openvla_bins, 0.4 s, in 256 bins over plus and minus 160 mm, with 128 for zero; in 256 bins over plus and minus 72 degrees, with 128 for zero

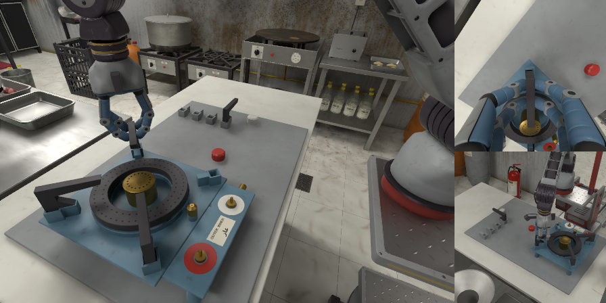R -205 -48 511, -1 80 60, 93 -21 29, 8, tips 18 -12 146, 18 13 146, -18 12 146, -18 -12 146. Base. Camera 417, 4 -80 -59

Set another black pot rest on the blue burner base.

128 135 133 128 128 128 0 128 128 128 128 128 128 128 128 128 128 128 128 128 128 128
